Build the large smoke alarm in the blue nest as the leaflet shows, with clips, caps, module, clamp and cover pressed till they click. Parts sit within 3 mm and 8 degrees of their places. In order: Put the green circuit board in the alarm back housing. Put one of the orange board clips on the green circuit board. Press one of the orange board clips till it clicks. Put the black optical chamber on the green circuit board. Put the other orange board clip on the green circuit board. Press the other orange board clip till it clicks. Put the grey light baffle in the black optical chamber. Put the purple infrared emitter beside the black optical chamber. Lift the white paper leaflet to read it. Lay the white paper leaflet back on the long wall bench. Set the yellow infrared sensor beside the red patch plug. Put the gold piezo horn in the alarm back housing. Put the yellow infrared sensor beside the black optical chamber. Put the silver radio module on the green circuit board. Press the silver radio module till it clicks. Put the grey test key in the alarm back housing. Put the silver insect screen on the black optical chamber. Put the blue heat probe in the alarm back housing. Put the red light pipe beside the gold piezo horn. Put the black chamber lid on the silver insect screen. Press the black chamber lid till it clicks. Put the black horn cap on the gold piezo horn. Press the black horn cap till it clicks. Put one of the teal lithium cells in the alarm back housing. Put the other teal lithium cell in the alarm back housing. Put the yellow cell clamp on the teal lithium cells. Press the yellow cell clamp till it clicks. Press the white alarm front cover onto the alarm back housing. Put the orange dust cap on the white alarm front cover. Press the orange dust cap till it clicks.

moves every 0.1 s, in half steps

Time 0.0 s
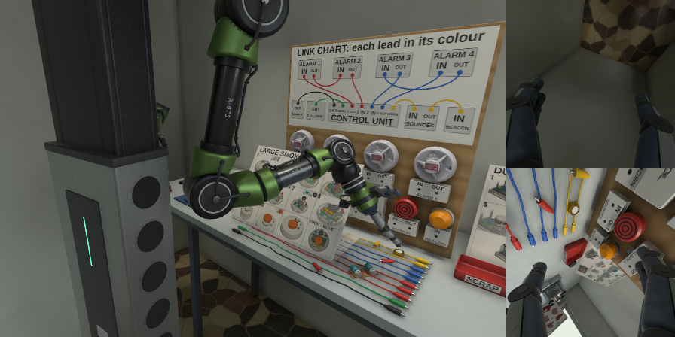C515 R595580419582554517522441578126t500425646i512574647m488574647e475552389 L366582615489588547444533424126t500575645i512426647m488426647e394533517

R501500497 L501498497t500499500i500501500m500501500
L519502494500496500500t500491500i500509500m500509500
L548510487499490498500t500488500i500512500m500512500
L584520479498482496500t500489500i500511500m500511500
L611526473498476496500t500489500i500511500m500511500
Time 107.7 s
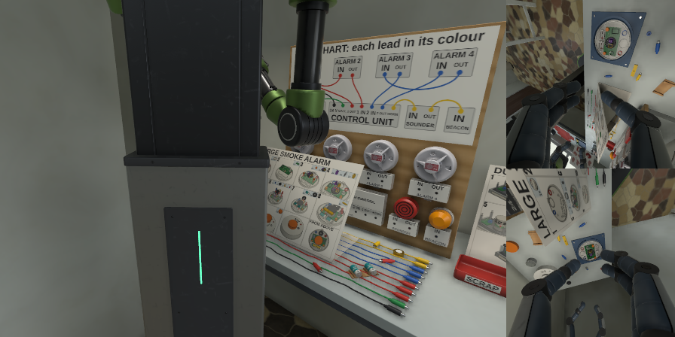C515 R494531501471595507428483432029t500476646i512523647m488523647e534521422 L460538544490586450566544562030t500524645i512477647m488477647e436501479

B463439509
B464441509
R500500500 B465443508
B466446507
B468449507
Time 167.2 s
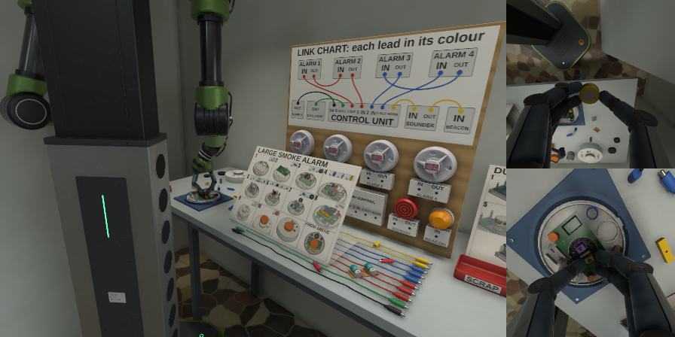C515 R447606533506600507596492527013t500484645i512516646m488512646e469520453 L382562526502600497440503580022t500520645i512480646m488480647e338516446

R500478498
R500458500m500502500
R500446500m500503501
R500456500
R500476498
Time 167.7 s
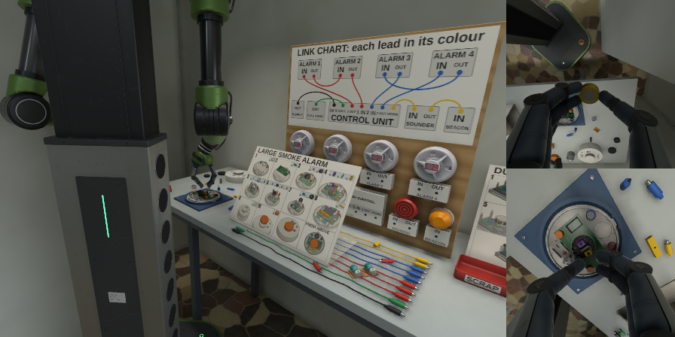C515 R447598533506600508596492527015t500483645i512515647m488514646e469520451 L382562526502600497440503580022t500520645i512480646m488480647e338516446

hold
R500498498
hold
R500496500500498500500t500496500i500504500m500505500
R496480506500486500500t500490500i500511500m500511500
R492464514500470500500 Lt500497499m500504499
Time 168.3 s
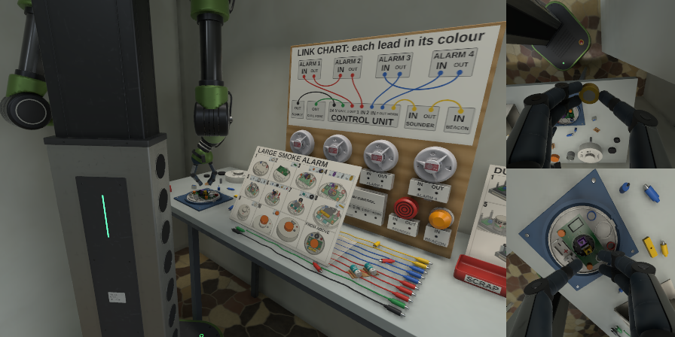C515 R447595534506600508595492531026t500478645i512521647m488521647e469520451 L382562526502600497440503580022t500520645i512480646m488480647e338516446

R486464528500448498500t500493500
R482478536500428496500i500503500
R478494542500414496500
R474502546500408496500
R474504548506406496500
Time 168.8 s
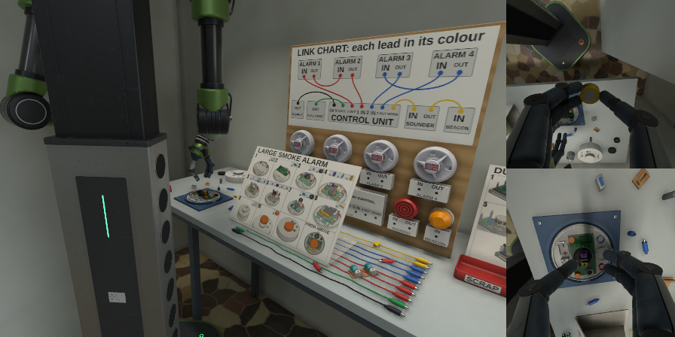C515 R442592543503599511561489578036t500473646i512526647m488526647e468521464 L382563526502600497440503580023t500521645i512481646m488481647e338516446

R474504548514406496500
R474504544520406496500
R474506544522406494500
R476506544518404492500
R476504544510404492500
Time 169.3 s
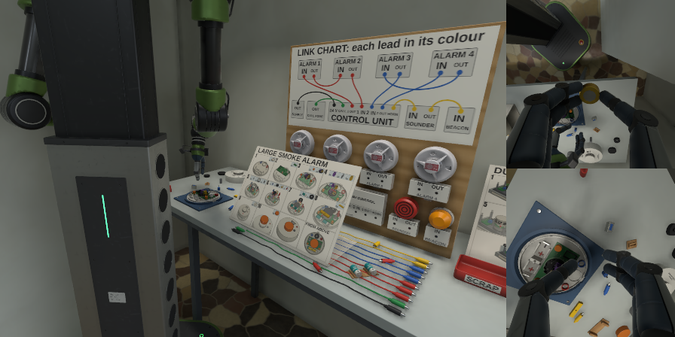C515 R437594553494597524494476597036t500473646i512526647m488526647e464520475 L382562526502600497440503580023t500521645i512481646m488481647e338516446

R476504546502404490500
R476504546496404490500
R474504548492404488500
R474504548488406490500
R476510544492410492500
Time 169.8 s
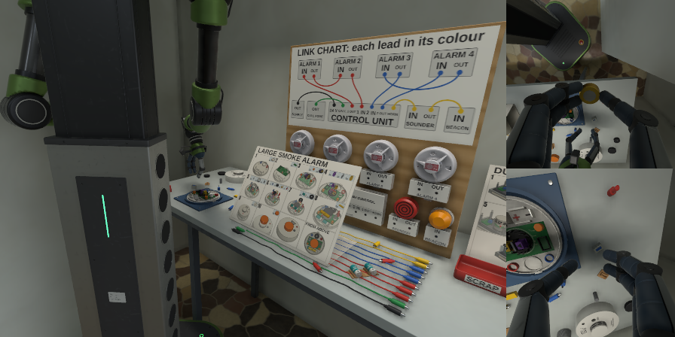C515 R431595564487598512429482568036t500473646i512526647m488526647e458517490 L382563526502600497440503580023t500521645i512481646m488481647e338516446

R478520540498416496500
R484540530502432498500
R488556522502452500500
R494546510502474500500
R498524504 Li500504499
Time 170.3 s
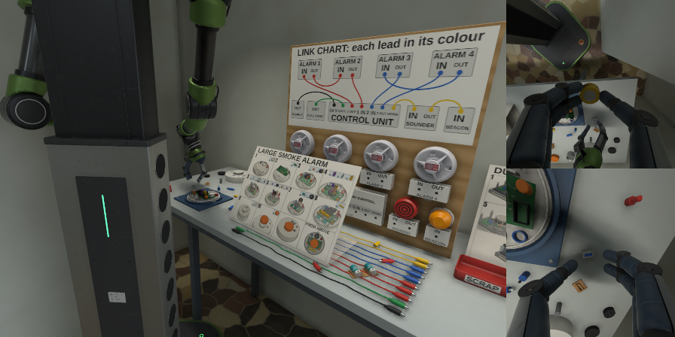C515 R427604570484599505408483534036t500473646i512526647m488526647e452513499 L382563526502600497440503580023t500521645i512481646m488481647e338516446

hold
hold
R500498496500500500500
R500500498t500504500i500497500m500497500
R500510498500498502500t500506499i500496499m500495499
R502522500t500503500i500497500m500497500
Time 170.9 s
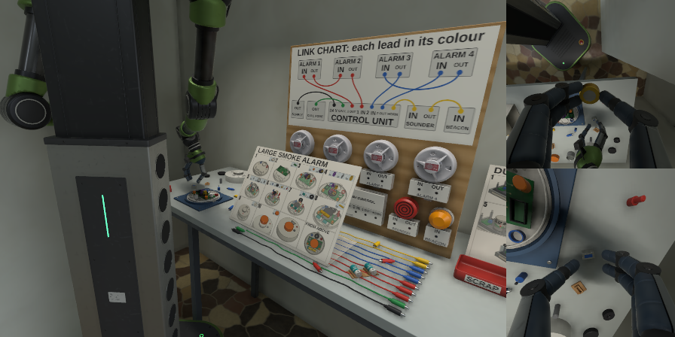C515 R427605569484599506407483533029t500477645i512523646m488523646e452512500 L382563526502600497440504580023t500521645i512480646m488481647e338516446

R502532500t500507498i500494499m500494499
R502534498t500499500i500500501m500500501
R502532498m500501500
R500524498t500497501i500502500
R500514498i500501500m500501500
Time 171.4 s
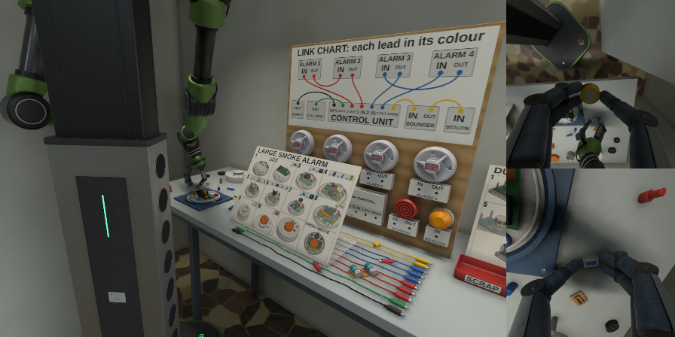C515 R427612570483598506407482533029t500477645i512522647m488522647e450510504 L382563526502600497440504580023t500521645i512480646m488481647e338516446

hold
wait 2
Rt500508500i500491500m500492500
R502500500t500502500i500498500m500498500
Rt500504499i500496499m500496499
Rt500504499i500496499m500496499
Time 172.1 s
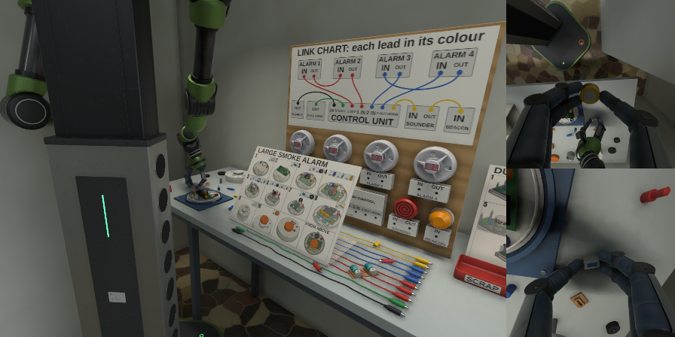C515 R427613570483598506407482533021t500480645i512519647m488519647e450510505 L382563526502600497440504580023t500521645i512480646m488481647e338516446

Rt500504500i500495500m500495500
hold
Rt500499500i500500499m500500499
R500500498t500503499i500499499m500498499
R500498498m500499499
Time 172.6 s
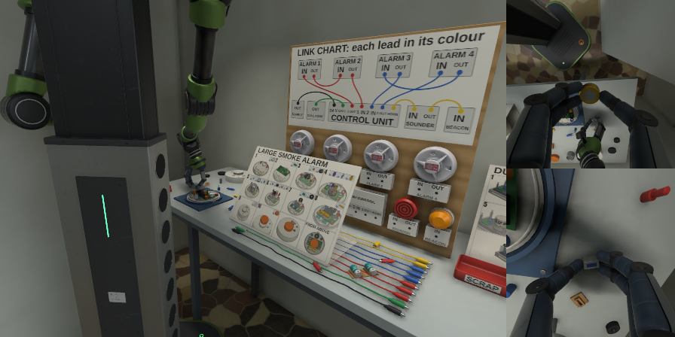C515 R427613570483598506407482533017t500482645i512516646m488516646e450510505 L382563526502600497440504580023t500521645i512480646m488481647e338516446

R500492498t500505499i500497500m500497500
R500484498
R500474498m500496499
R502466498i500496499
R502458498m500495499
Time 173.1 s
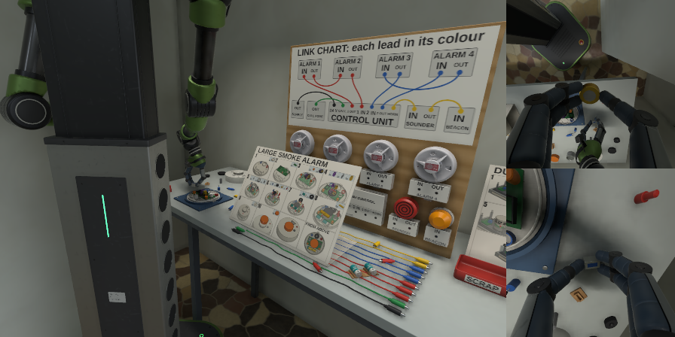C515 R427609570483598506407482533015t500483645i512515647m488517647e451511502 L382563526502600497440504580023t500521645i512480646m488481647e338516446

R502460498
hold
hold
hold
R500498498
hold
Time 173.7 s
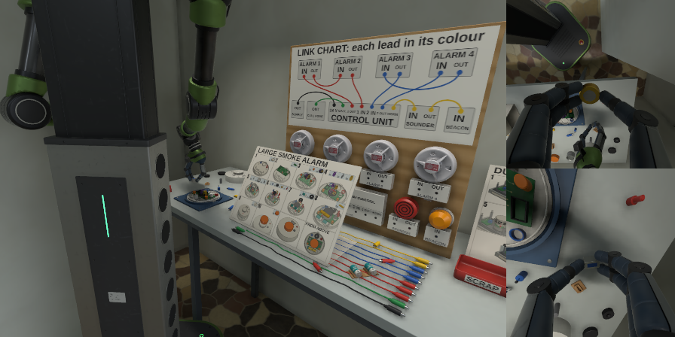C515 R428604570483598506407482533015t500483645i512514646m488516647e452513499 L382563526502600497440504580023t500521645i512480646m488481647e338516446

R502486496500496500500
R504468490500488500500
R510458480500474500500
R516466468500456500500t500504499i500499500m500495498
R522480456500440498500
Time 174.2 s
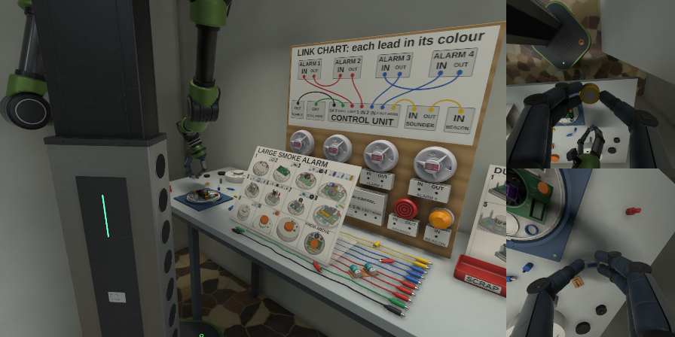C515 R429599567483598503404482520015t500483645i512514646m488516647e455515493 L382563526502600497440504580023t500521645i512480646m488481647e338516446

R526490446502426498500
R529494440502418498500
R531496436502412498500
R531496438502412498500
R529496440502416498500
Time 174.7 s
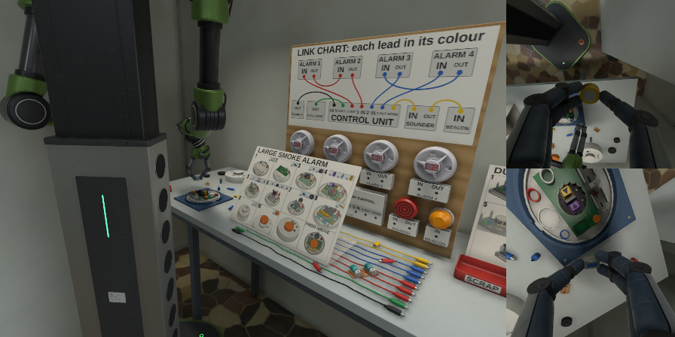C515 R435597555485599494410484460015t500483645i512514647m488516647e463520475 L382563526502600497440504580023t500521645i512480646m488481647e338516446

R526504446502424498500
R522518454502436500500
R516534466500454500500 Li500503499m500504498
R508544480500474500500
R504538490
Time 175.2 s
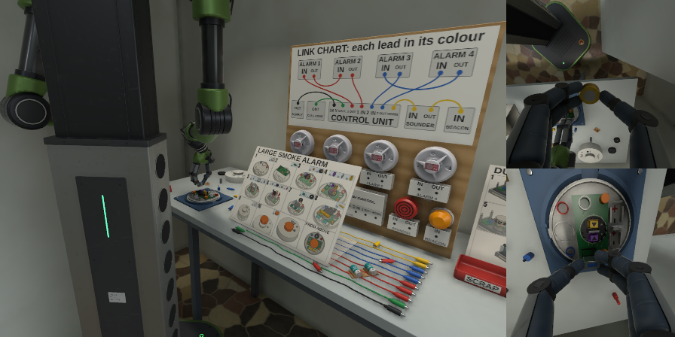C515 R439602546490599488436484425015t500483645i512514647m488516647e468521463 L382562526502600497440503580023t500521645i512480646m488481646e338516446

R500524496
hold
hold
hold
R500500498
R500504500498500500500
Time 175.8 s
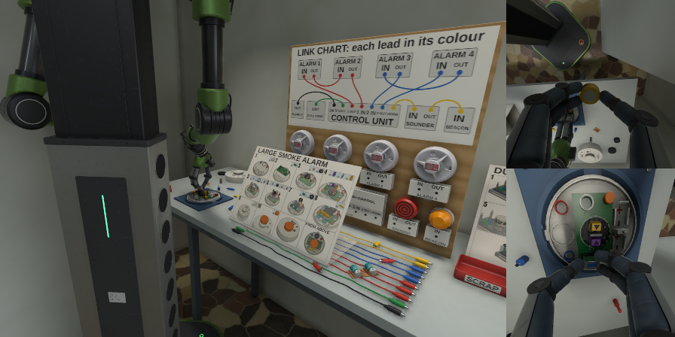C515 R439605545490599488436484424015t500483645i512514647m488516647e468521464 L382562526502600497440503580023t500521645i512480646m488481646e338516446

R500510500
R500512500
hold
R500504498
hold
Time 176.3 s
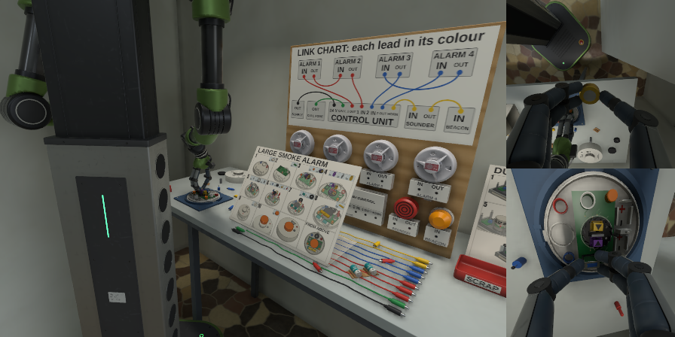C515 R439607546490599487436484425015t500483645i512514647m488516647e467521465 L382563526502600497440504580023t500521645i512480646m488481646e338516446

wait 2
Rt500502499m500498499
Rt500501500i500499500m500499500
Rt500499500i500501500m500501500
Rt500497500i500503500m500503500
Rt500496500i500505500m500504500
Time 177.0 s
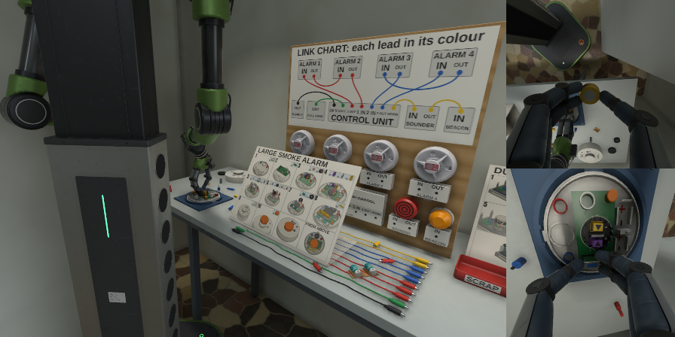C515 R439607546490599487436484425019t500481646i512516647m488518647e467521465 L382563526502600497440503580023t500521645i512480646m488481646e338516446

hold
Ri500504500
hold
R502494498
R502482498
R498472494502500498500
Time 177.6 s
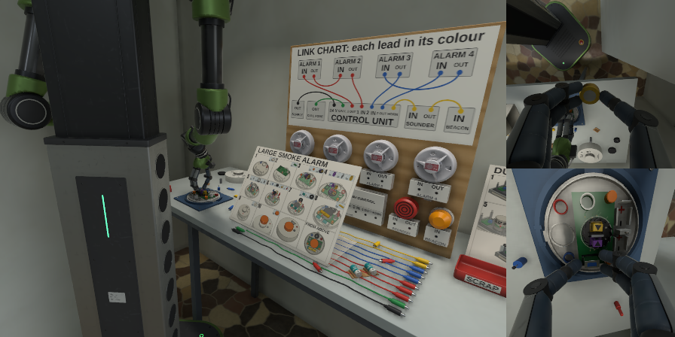C515 R440606546490599487436484425025t500479646i512520647m488521647e467521465 L382563526502600497440504580023t500521645i512480646m488481646e338516446

R490468488504500498500
R482476478504498496500
R476488474504498496500
R480498474504500496500
R488502484
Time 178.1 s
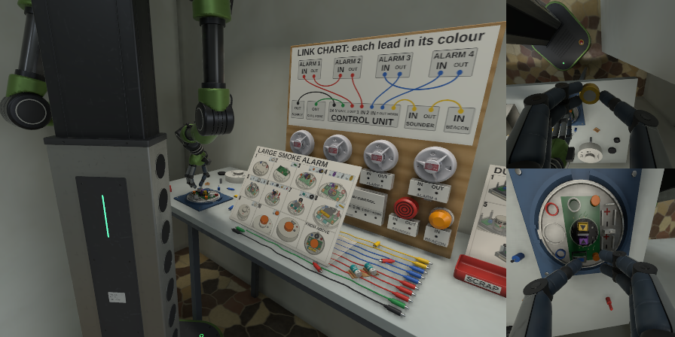C515 R436602542493599490437488424025t500479646i512520647m488521647e469521461 L382562526502600497440503580023t500521645i512480646m488481646e338516446

hold
hold
hold
R500502500
R498506500
R500508500
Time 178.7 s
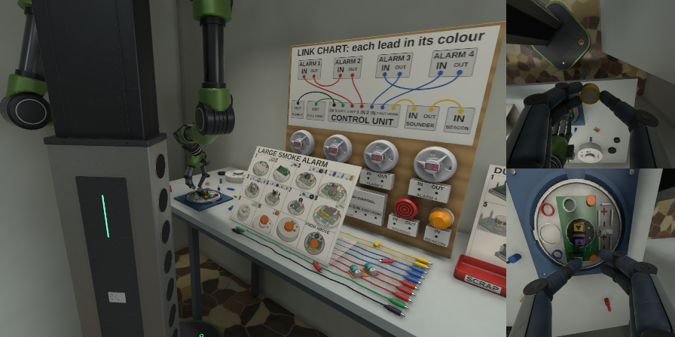C515 R436603541493599491436488424025t500479646i512520647m488521647e469521461 L382563526502600497440503580023t500521645i512480646m488481646e338516446

R500510500
R502510500
R502512498
R502514498t500498501
R500518498t500496501
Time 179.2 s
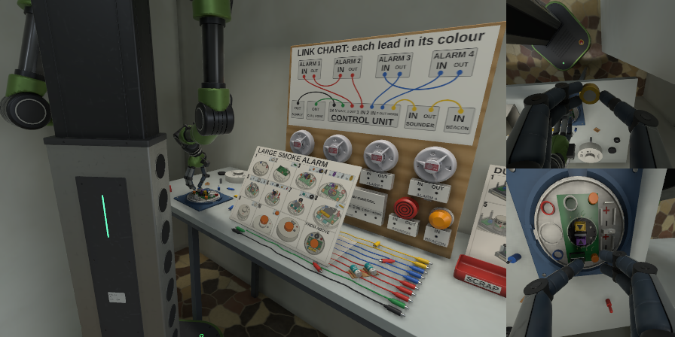C515 R436604542493599492436489424022t500482644i512520647m488521647e469521462 L382562526502600498440503580023t500521645i512480646m488481646e338516446

R500520496t500495502
R500520496
R500520496t500493503
R500522494t500492504
R500522494t500490504
hold
R502522494t500488505
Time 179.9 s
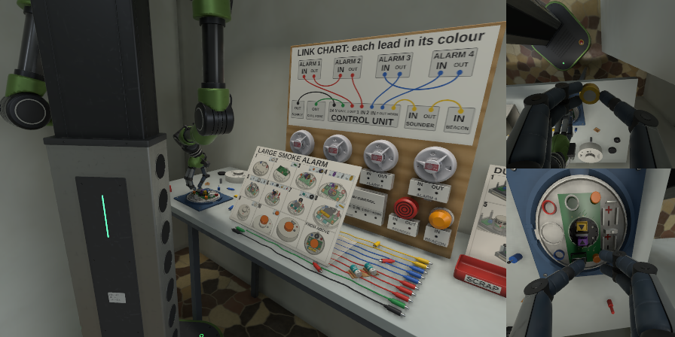C515 R436604542494600492436490424020t500483643i512520647m488521647e469521462 L382562525502600498440503580023t500521645i512480646m488481646e338516446

R502522496t500487505
R500522496t500486506
R496522496t500485506
R496522492t500484506
R496522492t500483505
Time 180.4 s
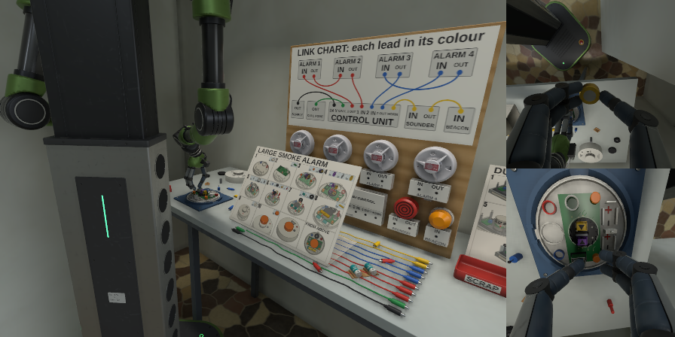C515 R436604542494600493436491424021t500482644i512520647m488521647e469521462 L382562525502600498440503580023t500521645i512480646m488481646e338516446

R498508492t500483505
R498490494t500483505
R500472496t500484504
R502458498
R502464498t500504498
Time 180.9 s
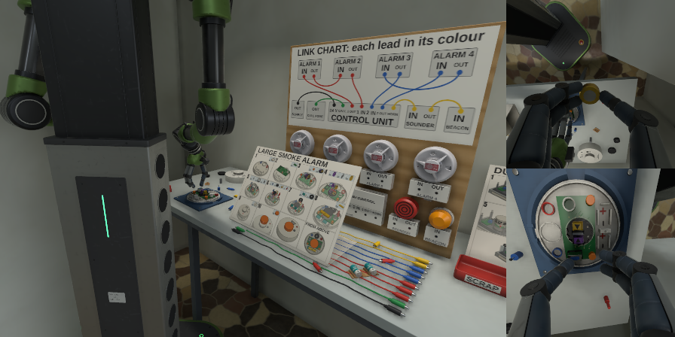C515 R435600541493599491436489424038t500466649i512520647m488521647e470521460 L382563526502600497440504580023t500521645i512480646m488481646e338516446

Rt500511497
R500494496t500512497
Rt500508498
hold
R502496502t500502499m500499500
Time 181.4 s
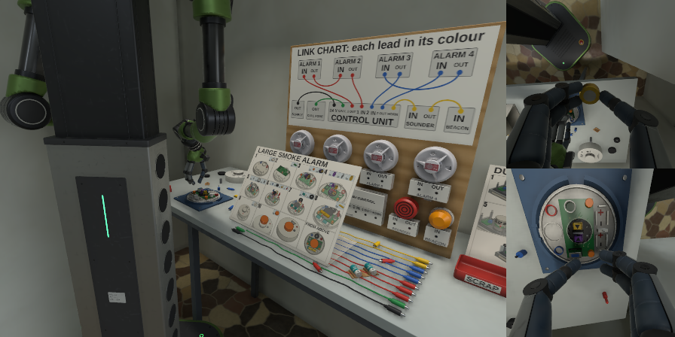C515 R435597541493599491436488424026t500478646i512520647m488521647e470521460 L382562526502600497440503580023t500521645i512480646m488481646e338516446

R508478514500496500500
R514460530502494500500
R527464562502490500500
R539480590502486498500
R551496616502480498500
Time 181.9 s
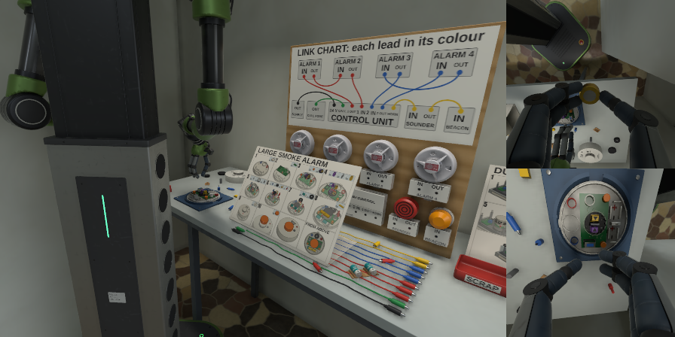C515 R439592551493599491440489420024t500479645i512520647m488520647e468521464 L382562526502600497440503580023t500521645i512480646m488481646e338516446

R557502631504478498500
R561506637504478498500 Lt500496499i500503500m500503500
R563506637504478496500
R561510631506478496500
R555518620506480498500
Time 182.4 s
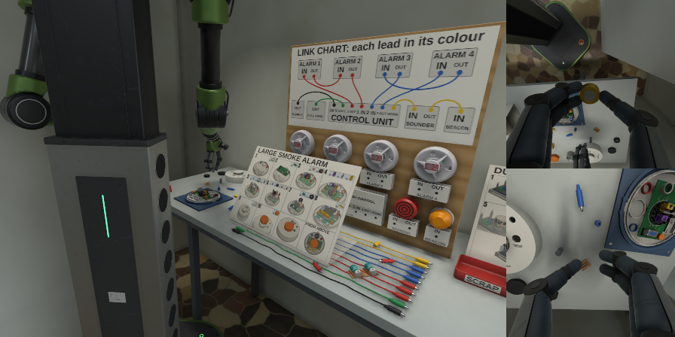C515 R452593580496600492455491411024t500479645i512520647m488520647e463518487 L382562526502600497440503580023t500521645i512480647m488481647e338516446

R541540588504484498500
R526556554
R510548522502496500500
R502526506
hold
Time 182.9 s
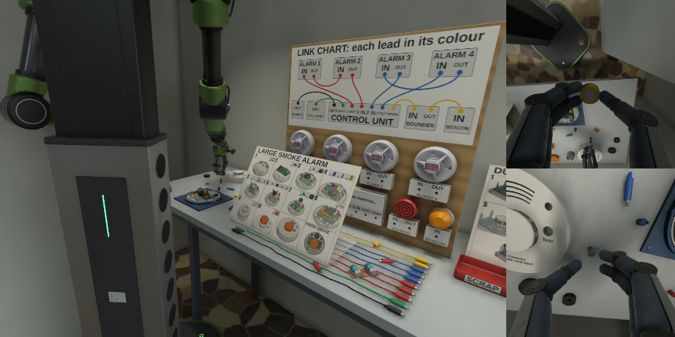C515 R458602593497600493461492408024t500479645i512520647m488520647e463513501 L382563526502600497440503580023t500521645i512480647m488481647e338516446

R500500496
hold
R500500498t500504500i500496500m500496500
R500512498502498500500t500505499i500496499m500495499
R500524496t500503500i500497500m500497500
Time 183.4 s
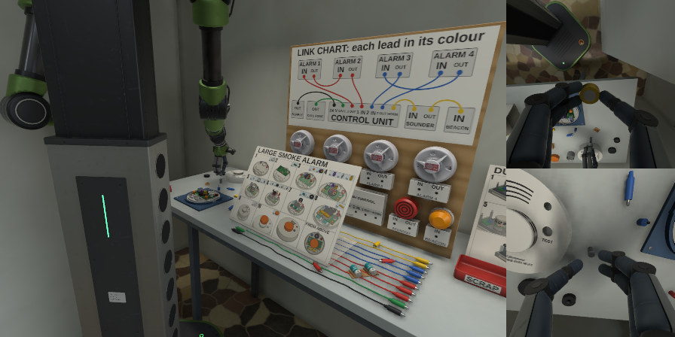C515 R458603593497600493461493408019t500481645i512518647m488517647e463513501 L382562526502600497440503580023t500521645i512480647m488481647e338516446

R500532496t500506498i500495498m500495498
R500534496t500512495i500490497m500490496
R500530496t500502500i500498500m500498500
R500526498t500496502i500502501m500503501
R500516498i500505502
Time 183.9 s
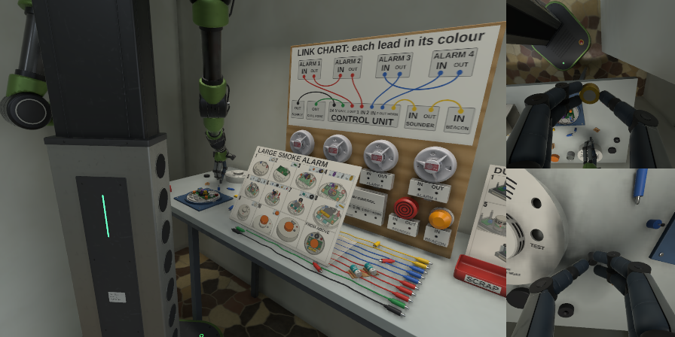C515 R458610593497600494462493408008t500487644i512513645m488512645e462511505 L382562526502600497440503580023t500521645i512480647m488481647e338516446

Rm500504501
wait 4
R502498498
hold
hold
hold
Rt500505500i500495500m500496500
hold
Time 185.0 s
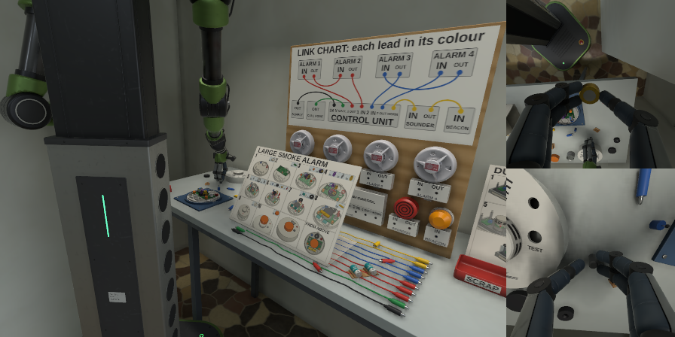C515 R458611593497600494462493408015t500484645i512515646m488515646e462511506 L382563526502600497440503580023t500521645i512480647m488481647e338516446

Rt500505500m500495500
Rt500505500i500495500m500495500
Rt500505500i500495500m500495500
Rt500501500i500495500m500495500
Rt500502499i500499499m500499499
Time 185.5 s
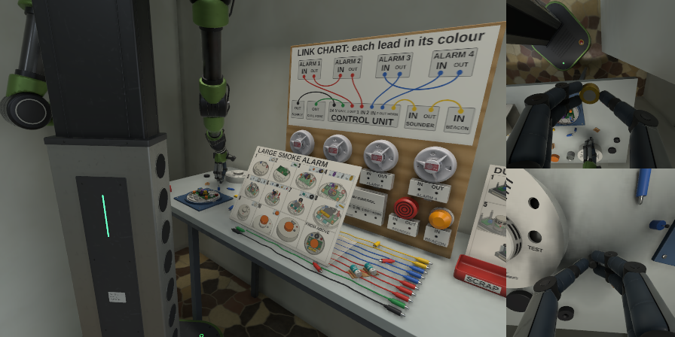C515 R458611593497600494462493408003t500489646i512510647m488510647e462511506 L382562526502600497440503580023t500521645i512480647m488481647e338516446

R500500498t500503498i500499499m500499499
R500498498
R500492498
R500482498t500502499i500498499m500498499
R500474498
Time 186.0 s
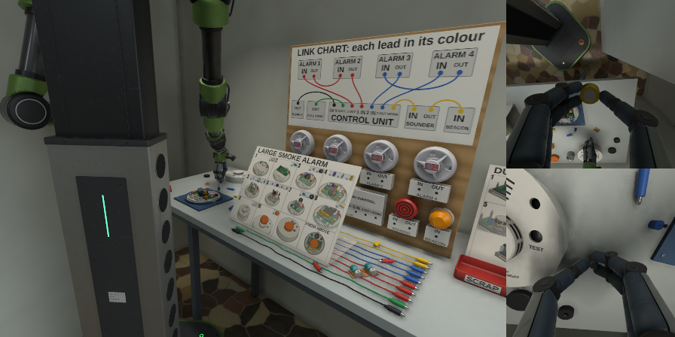C515 R458610593497600494462493408003t500490645i512510647m488510647e462511505 L382563526502600497440504580023t500521645i512480647m488481647e338516446

R500464498
R500458498
R500460498 Li500504499
hold
R500490498
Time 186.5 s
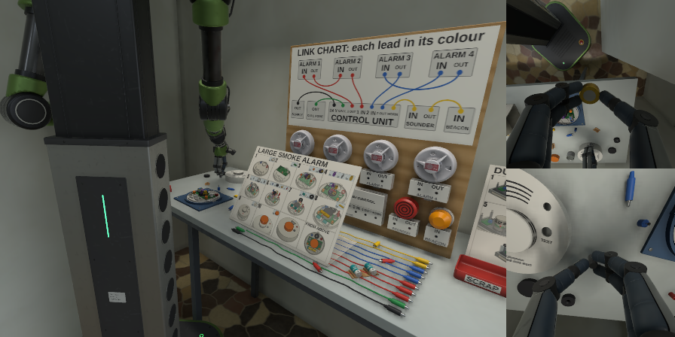C515 R458603593497600494462493408003t500490645i512510646m488510646e463513500 L382562526502600497440504580023t500521645i512480647m488481647e338516446

hold
hold
hold
R500478486
R498458470500502500500
R497456438500506500500
